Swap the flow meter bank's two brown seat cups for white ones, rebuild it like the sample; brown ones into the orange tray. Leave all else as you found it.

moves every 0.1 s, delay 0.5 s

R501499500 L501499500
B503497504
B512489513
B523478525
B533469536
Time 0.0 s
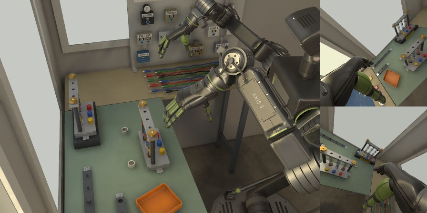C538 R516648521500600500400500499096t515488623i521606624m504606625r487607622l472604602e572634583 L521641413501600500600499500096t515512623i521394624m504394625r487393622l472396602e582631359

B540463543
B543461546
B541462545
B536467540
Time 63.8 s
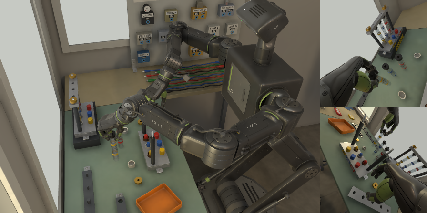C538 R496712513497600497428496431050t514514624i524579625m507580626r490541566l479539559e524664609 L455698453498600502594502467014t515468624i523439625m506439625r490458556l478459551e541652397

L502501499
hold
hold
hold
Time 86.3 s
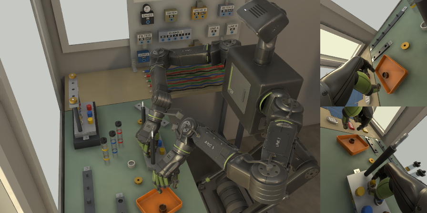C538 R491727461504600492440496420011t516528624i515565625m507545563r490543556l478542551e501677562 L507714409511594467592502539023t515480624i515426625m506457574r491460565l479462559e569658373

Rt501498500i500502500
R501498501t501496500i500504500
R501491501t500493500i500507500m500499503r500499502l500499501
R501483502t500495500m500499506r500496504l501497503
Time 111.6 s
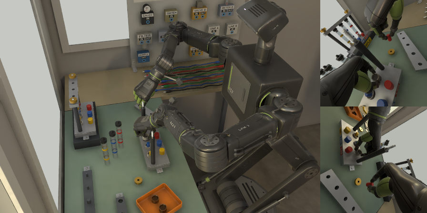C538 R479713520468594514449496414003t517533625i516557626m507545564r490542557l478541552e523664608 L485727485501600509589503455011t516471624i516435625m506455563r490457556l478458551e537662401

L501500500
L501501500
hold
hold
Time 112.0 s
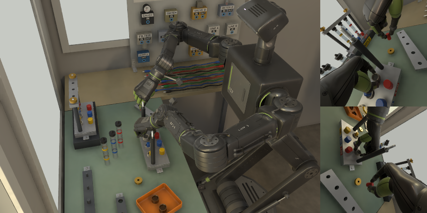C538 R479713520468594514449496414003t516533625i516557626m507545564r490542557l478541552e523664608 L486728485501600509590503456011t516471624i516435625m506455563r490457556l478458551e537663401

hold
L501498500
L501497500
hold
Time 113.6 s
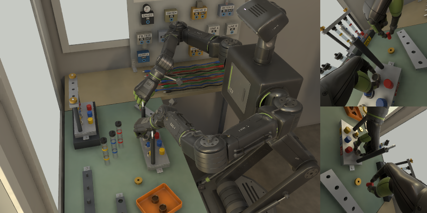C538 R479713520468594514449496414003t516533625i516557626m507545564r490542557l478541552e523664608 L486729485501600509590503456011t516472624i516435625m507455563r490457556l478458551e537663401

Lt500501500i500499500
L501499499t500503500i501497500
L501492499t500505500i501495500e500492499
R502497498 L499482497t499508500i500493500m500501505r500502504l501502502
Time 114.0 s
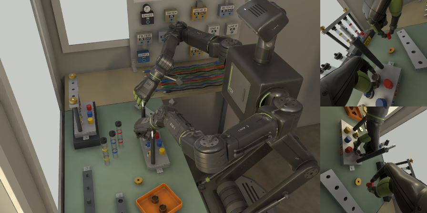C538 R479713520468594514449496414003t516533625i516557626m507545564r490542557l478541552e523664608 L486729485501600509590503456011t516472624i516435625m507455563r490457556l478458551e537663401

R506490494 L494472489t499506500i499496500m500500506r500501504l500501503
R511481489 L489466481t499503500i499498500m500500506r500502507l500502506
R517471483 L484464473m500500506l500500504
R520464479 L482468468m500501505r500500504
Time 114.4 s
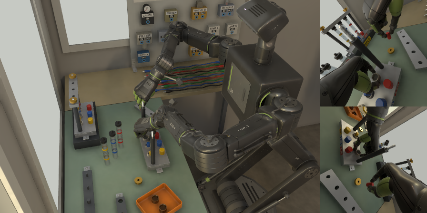C538 R479713520468594514449496414003t516533625i516557626m507545564r490542557l478541552e523664608 L486728485501600509590503456016t516475624i516431625m507455563r490457556l478458551e537662401

R522463475 L483477462t500499500r500500502l501500502
R523467473 L486487457r500500502e516495483
R521477469e479481466 L492496453
R518488466 L499502451r500500501l500500501
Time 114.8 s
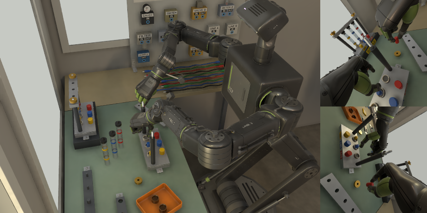C538 R483706516468594514449496414003t516533625i516557626m507545564r490542557l478541552e521661606 L480715478501600509590503456024t515480624i515427625m507456571r490460563l478460557e540654397

R513502462 L509506453l500501501
R507515461 L517508457
R499525465 L522508463
R491532471 L522507470
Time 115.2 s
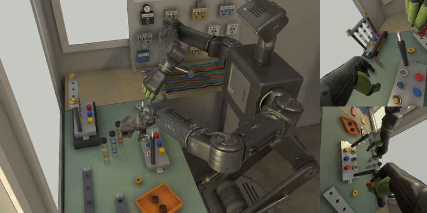C538 R492693504468594514449496414003t516533625i516557626m507545564r490542557l478541552e512654594 L474709460501600509590503456023t515480624i515427625m507457574r490460565l479460558e547652390

R485536482 L518505478e523501486
R482537492 L513503485
R483533501t500510497 L508501493
R487527505
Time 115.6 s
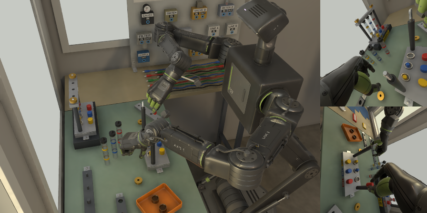C538 R495696490468594515449496414003t516533625i516557626m507545564r490542557l478541552e505653581 L478712443501600509590504456023t515479624i515427625m507457574r490460566l478461559e556655381

R493519504
R498513502
R500506501
hold
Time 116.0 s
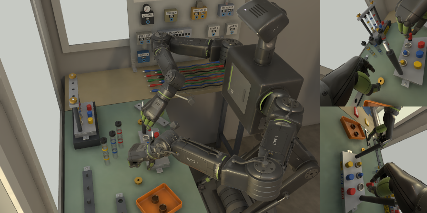C538 R488712483469594515449497414003t516533625i516557626m507545564r490542557l478541552e502662572 L485714434501600509590504456023t515479624i515427625m507457574r490460566l478461559e566656375

R501499501
hold
hold
hold
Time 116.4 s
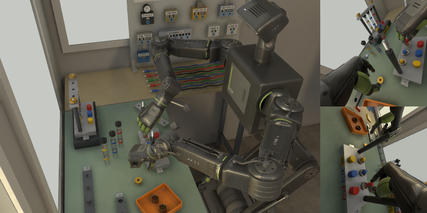C538 R485720484468594514449496414002t515533625i516557626m507545564r490542557l478541552e502668574 L485714434501600509590503456023t515479624i515427625m507457574r490460566l478461559e567656374

hold
R500499502 L500499502
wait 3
R501504501
R501509502
R501510502
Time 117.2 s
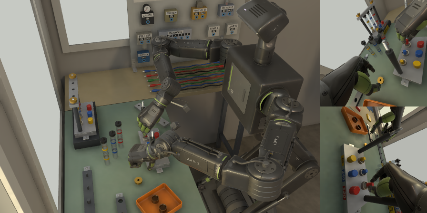C538 R485720484468594514449496414002t515533625i516557626m507545564r490542557l478541552e502668574 L485714434501600509590503456023t515479624i515427625m507457574r490460566l478461559e567656374

R501507501
hold
hold
R501499501
hold
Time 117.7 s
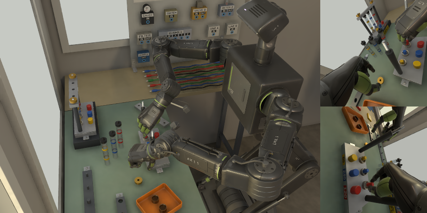C538 R485722484468594514449496414002t515533625i516557626m507545564r490542557l478541552e503669574 L485714434501600509590503456023t515479624i515427625m507457574r490460566l478461559e567656374

hold
Lt500504501i500495501m499500505
Lt499513502i502485502m499498521
Lt500524500i505475500m498478541
Lt500526498i505477498m498445544
Lt500519497i507484497m501443527
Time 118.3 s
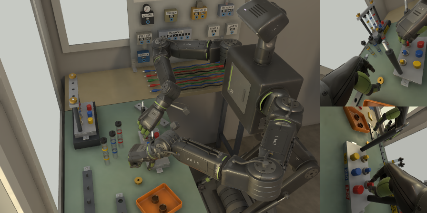C538 R485724484468594514449496414002t515533625i516557626m507545564r490542557l478541552e503670575 L485714434501600509590503456023t515479624i515427625m507457574r490460566l478461559e567656374

Lm502464506
Lm502484499
hold
Rt502507498i501493498 Lt500495501i500507501m500508500
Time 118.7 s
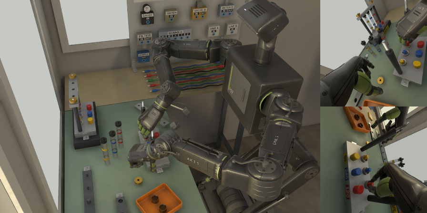C538 R485724484468594514449496414002t515533625i516557626m507545564r490542557l478541552e503670575 L485714434501600509590503456070t515503625i519402626m504434618r490460566l478461559e567656374

Rt500502499i500498499 Lt500489501i500514501m500512500
Rt500499500i500501500 Lt500485501i500514500m500512500
Rt500497500i500503500 Lt500488500i500511500m500512500
R501497500t500495500i500505500 Lt500489500i500512500m500512500
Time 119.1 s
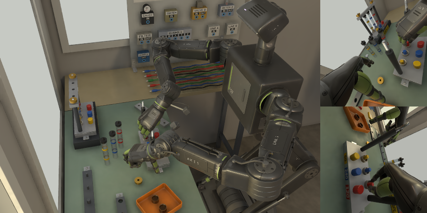C538 R485724484468594514449496414002t515533625i516557626m507545564r490542557l478541552e503670575 L485714434501600509590503456096t515512623i524395624m506395625r490460566l478461559e567656374

R501490500t500485499i499517499m500500502r500498503l500499503 Lt500488500i500511500m500512500
R502481500t500490499i499514499m500497505r500497504 Lt500496500i500501500m500501500
R504469498m500498505r500499506 Lt501491500i499503500m500503500r500500498l501499498
R507460497m500500506l500500502 L501498502t500497500i500503500m500503500r500500501l501500500
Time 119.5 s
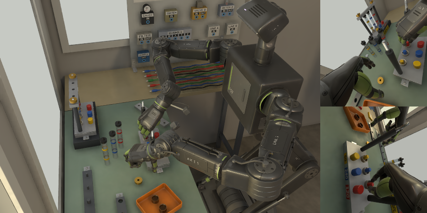C538 R485724484468594514449496414005t515531625i516559626m507545564r490542557l478541552e503670575 L485714434501600509590503456071t515497625i524411625m506410625r490460566l478461559e567656374

R509452499m500501505r500501503 L497493508499501500500t500501500i500501500m500501500r500500501
R510449503r500500502l500500502 L492487515t500495499i500504499m500504499r500500501
R507450511r500500502 L487481523499501501500t500500499i500501500m501500500
R504452518i500499500l500500502 L484478529498502501500t500494500i500503500m500503500r500500499l500500499
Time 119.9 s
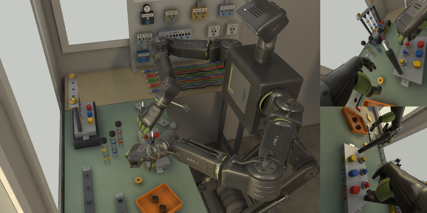C538 R486717484468594514449496414023t515520624i515573625m507542569r490540562l478540555e502666574 L485714434501600509590503456053t515487625i524419626m506418625r490460565l479461559e567656374

R497456523r500500501 L483475533498502501500t500502500i500499500m500500501r501500500l500499500
R491463524l501500501 L483475534498502501500i500499500r500500501e473485523
R483475524 L482476535498502501500r500500501l500500501e474484525
R479486524l501499501 L482476536499502501500e475485527
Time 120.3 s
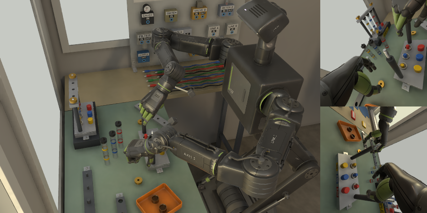C538 R489699484468594514449496414024t515520624i515574625m507543573r490540565l478540557e502657574 L482711438501600508589503455045t515483624i524423625m506422625r490460566l479461559e564655376

R479500526 L482479536499502501500
R483513529m500500501 L481483536498502502500
R488527531 L481488535
R494536531 L482493532499501501500
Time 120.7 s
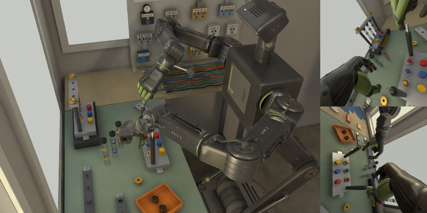C538 R486681495468594514449496414024t515520624i515573625m507543574r490540566l479540559e508648585 L474700454500600505587503452047t515484624i524423625m506422626r490460566l479461560e550648387

R500541527 L485500526499501501500
R503542523 L488505520499501501500
R505539517 L493509512499501501500
R506534513 L497509506e495503508
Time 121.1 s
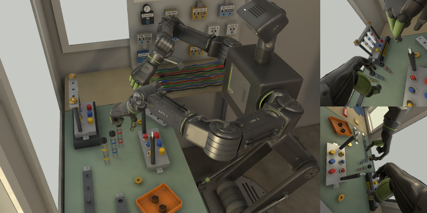C538 R478684505468594514449496414024t515520624i515573625m507543574r490540566l479539559e512651593 L466693467498600503586503449047t515484624i524422625m506422626r490460567l479461560e542645397

R506526509 L500505501e498501503
R504518506 L501501499e500501500
R503509503 Le500501500
Rt500501500
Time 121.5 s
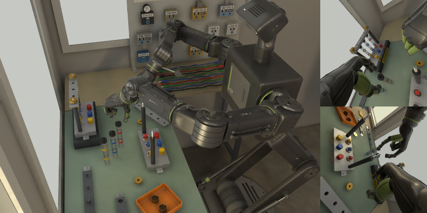C538 R478704518468594514449496414024t515520624i515573625m507543574r490540566l479539559e521662606 L459695479498600501585502448047t515484624i524422625m506422626r490460567l479461560e534646410

hold
R501499499
hold
hold
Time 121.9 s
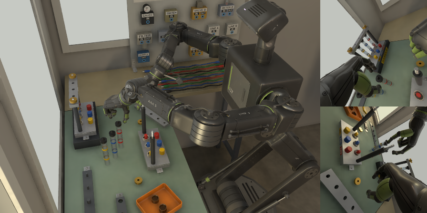C538 R479713521468594514449496414024t515520624i515573625m507543574r490540566l479539559e524665609 L459697479497600501585503448047t515484624i524422625m506422626r490460567l479461560e534646411

hold
hold
hold
R501499498 L502498498
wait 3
L501507499t500494500i500506500m500507499
L500516499501500500500t500488500i500512500m500513499
L500521499t500489500i500512500m500513500
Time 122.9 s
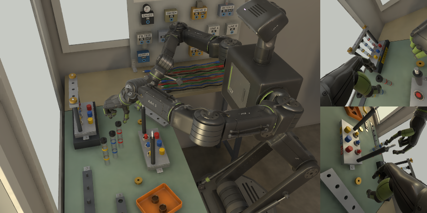C538 R479713520468594514449496414023t515520624i515573625m507543574r490540566l479539559e524665609 L459696479497600501585503448047t515484624i524422625m506422626r490460567l479461560e534646410

L500519498t500490500i500510500m500510500
L501515499t500493500i500505500m500505500
L502511499t500502500i500501500m500501500
L502506500t500497499i499502499m500502499r500500498l500500499
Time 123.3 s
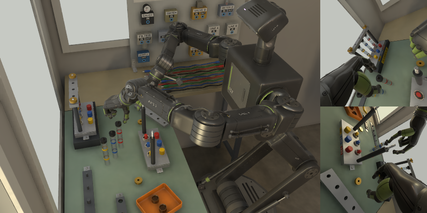C538 R479713520468594514449496414023t515520624i515573625m507543574r490540566l479539559e524665609 L459697479497600501585503448044t515483624i524424625m506424626r490460567l479461560e534646410

Lt501489497i499507498m500507498r500500497l501500497
Lt501485496i499509498m500509497r500500497
Lr500500497l501500497
Lt501487496i499508498m499507497r500500497
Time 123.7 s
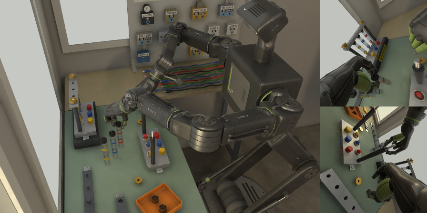C538 R479713520468594514449496414023t515520624i515573625m507543574r490540566l479539559e524665609 L459706478497600502585503448018t515470624i524437626m506438625r490460567l479461560e533652410

Lt501486496r500500497l500500498
Lr500500497l500500498
Lr500500497l500499498
hold
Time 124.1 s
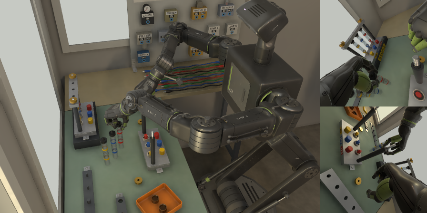C538 R479713520468594514449496414023t515520624i515573625m507543574r490540566l479539559e524665609 L459708479497600502585503448014t515469624i524440625m507440625r490460563l479461557e533652410

Lr499499498l500499498
hold
hold
L503491500r500499499l500499499
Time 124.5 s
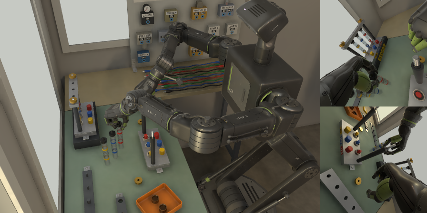C538 R479713520468594514449496414023t515520624i515573625m507543574r490540566l479539559e524665609 L459708479497600502585503448014t515469624i524440625m506441625r491460560l479461554e533652410

L507483500500498500500e503486499
L516476503500493500500
L527474506500488500500r500499499
L534475508500485500500
L536478508500484500500
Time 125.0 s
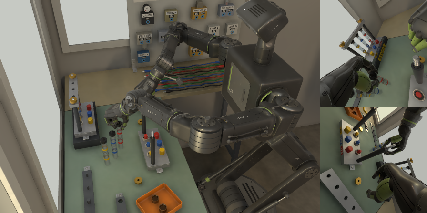C538 R479713520468594514449496414023t515520624i515573625m507543574r490540566l479539559e524665609 L459707479497600502585503448014t515469624i524440625m506441625r490459557l478459552e533651410

L535482508500484500500
L533486508500485500500e506477506
L528492507500487500500
L522498505500490500500
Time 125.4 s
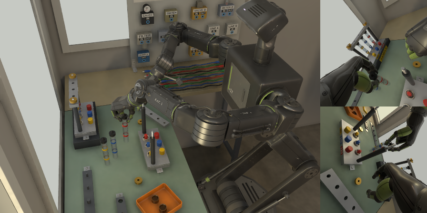C538 R479713520468594514449496414023t515520624i515573625m507543574r490540566l479539559e524665609 L467698481497600502591503459014t515469624i524440625m506441625r490458556l478459551e535644408

L514503503500494499500
L507506501
L503505500
hold
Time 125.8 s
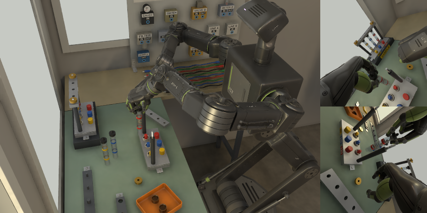C538 R479713520468594514449496414023t515520624i515573625m507543574r490540566l479539559e524665609 L482691484496600500598504483014t515469624i524440625m506441625r490458556l478459551e539631410

hold
hold
hold
L501500500
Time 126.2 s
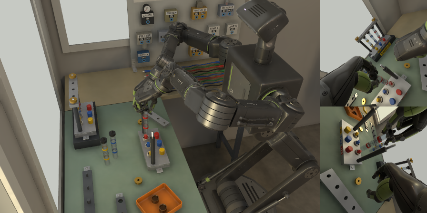C538 R479713520468594514449496414023t515520624i515573625m507543574r490540566l479539559e524665609 L486693485497600500599503488014t515469624i524440625m506441625r490458556l478459551e539631411

L501501502
L500502503
L500503503
L501504501
L502505500
L502505499
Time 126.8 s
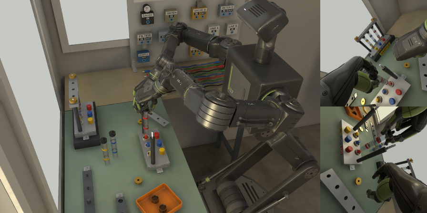C538 R479713520468594514449496414023t515520624i515573625m507543574r490540566l479539559e524665609 L486693486497600500599503488014t515469624i524440625m506441625r490458556l478459551e538631411

L502504498
L501504498
L501505499
L501505500
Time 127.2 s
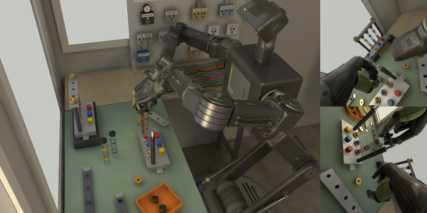C538 R479713520468594514449496414023t515520624i515573625m507543574r490540566l479539559e524665609 L486695487497600500599503488014t515469624i524440625m506441625r490458556l478459551e538632412

L501505500
L501504499
L502504499
L502504499
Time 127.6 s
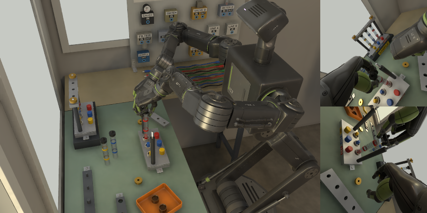C538 R479713520468594514449496414023t515520624i515573625m507543574r490540566l479539559e524665609 L486698486497600500599503488014t515469624i524440625m506441625r490458556l478459551e537634412

Lt500486496i498508497m500506498r500499499
L501500500
hold
hold
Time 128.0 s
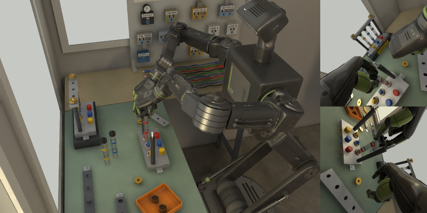C538 R479713520468594514449496414023t515520624i515573625m507543574r490540566l479539559e524665609 L486701486497600500599503488014t515469624i524440625m506441625r490458556l478459551e536635412

L501499499501499500500t501490497i499506498m500505498
Lt500496499i500502499m500502499
Lt500501500i500499500m500499500
Lt500503500i500497500m500497500
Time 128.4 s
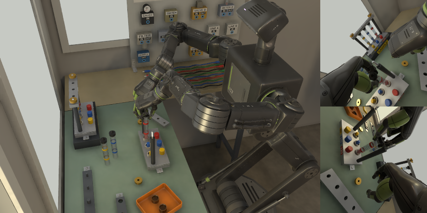C538 R479713520468594514449496414023t515520624i515573625m507543574r490540566l479539559e524665609 L486701486497600500599503488014t514469624i523440625m506440625r490457556l478459551e536636412

Lt500505500i500495500m500495500
L501498499t501516500i500483500m500481500r500502504l500501502
L501491499t501512500i500485500m500484500r500501503l500502505
L501483499m500490500r500502506l500501504e504489501
L502475499t500501500r500501504
